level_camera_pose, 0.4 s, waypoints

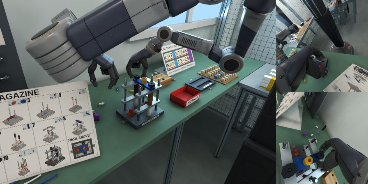R 16 405 828, 0 100 -2, -99 0 11, 37, tips 14 21 124, 24 73 126, 6 73 125, -10 42 63, -22 40 58. L -112 337 603, 0 100 0, -100 0 8, 39, tips 15 -20 124, 24 -74 125, 6 -74 125, -10 -40 66, -22 -39 60. Base. Camera 608, 3 52 86, 100 -5 0
R504601457500600498401500511037t500500500i500500500m500500500r500500500l500500500 L472584401500600500400500508039t500500500i500500500m500500500r500500500l500500500 B500500500

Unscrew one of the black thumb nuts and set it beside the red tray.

R504602457500600498441501581036m500499500r500500502l500500501 L472584401500600500400500508040m500499500r500499500l501500500
